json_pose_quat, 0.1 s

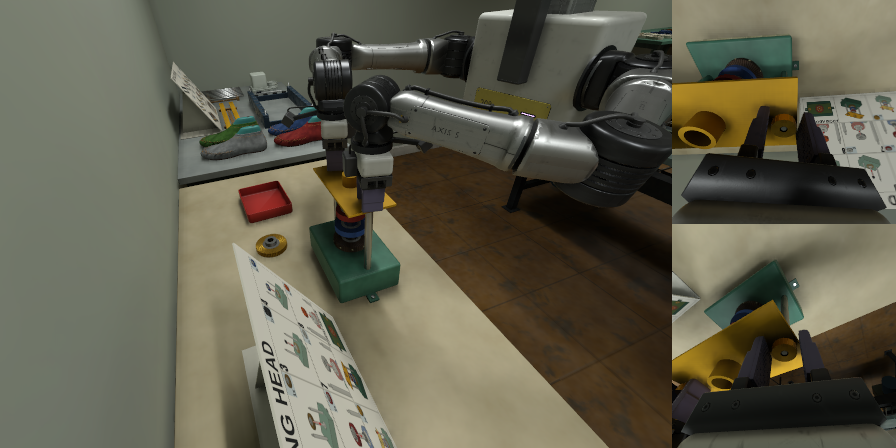R 563 -91 249, 0 0 -100, -50 -87 0, 36. L 596 85 250, 0 0 -100, 41 91 0, 36. Base. Camera 907 492 572, -40 -69 -60, -85 52 -4
{"right": {"position": [0.563, -0.091, 0.249], "rotation": [0.001, -0.966, 0.259, -0.001], "gripper": 0.036}, "left": {"position": [0.596, 0.085, 0.250], "rotation": [0.001, 0.210, 0.978, -0.001], "gripper": 0.036}, "base": [0.000, 0.000, 0.000]}

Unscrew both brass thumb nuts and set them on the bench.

{"right": {"position": [0.563, -0.091, 0.248], "rotation": [0.001, -0.868, 0.496, -0.001]}, "left": {"position": [0.595, 0.085, 0.249], "rotation": [0.001, 0.452, 0.892, -0.001]}}
